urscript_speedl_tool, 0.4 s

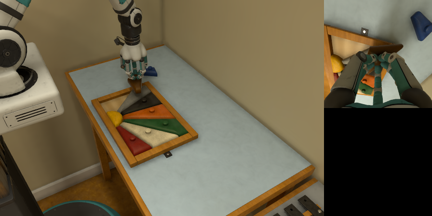R -120 663 1001, 0 100 0, 99 0 -14, 15, tips 0 -15 146, 13 -4 146, 9 12 146, -10 13 146, -16 -5 146. Base. Camera 763, -1 65 76, 100 2 0

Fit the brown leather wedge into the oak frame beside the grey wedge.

speedl(in_tool([-0.164, -0.114, 0.028, 0.01, 0.01, 0.76]), a=5)
rq_move(235)
set_thumb([0.000, 0.000, 0.000])
set_index([0.000, 0.000, 0.000])
set_middle([0.000, 0.000, 0.000])
set_ring([0.000, 0.000, 0.000])
set_little([0.000, 0.000, 0.000])
set_base([0.000, 0.000, 0.000])
